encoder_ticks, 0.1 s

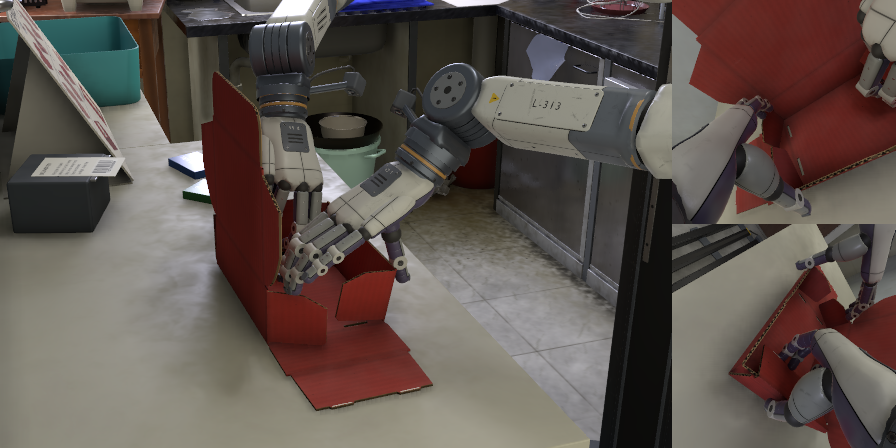R joints 39 40 -67 99 58 -55 -39, 480 -117 825, 19 -19 -96, 9 98 -18, 49, tips 16 17 124, 24 84 126, 6 78 122, -10 41 62, -21 40 56. L joints 41 34 -81 108 7 -71 79, 481 71 836, 5 -4 -100, -100 6 -6, 96, tips 14 10 124, 21 -130 107, 3 -129 110, -13 -131 105, -31 -125 83. Torso joints 787. Base. Camera 941 912 1311, -42 -82 -39, -89 46 0
2494,2502,1288,3173,2711,1421,1607,49,16,17,124,24,84,126,6,78,122,-10,41,62,-21,40,56,2517,2433,1127,3280,2130,1238,2948,96,14,10,124,21,-130,107,3,-129,110,-13,-131,105,-31,-125,83,787,0,0,2048

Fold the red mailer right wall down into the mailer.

2457,2534,1324,3121,2884,1502,1463,33,15,27,123,24,75,125,7,74,124,-10,41,62,-21,40,56,2521,2429,1128,3265,2158,1242,2938,96,13,7,124,21,-130,107,3,-122,114,-13,-131,104,-30,-125,84,786,0,0,2048
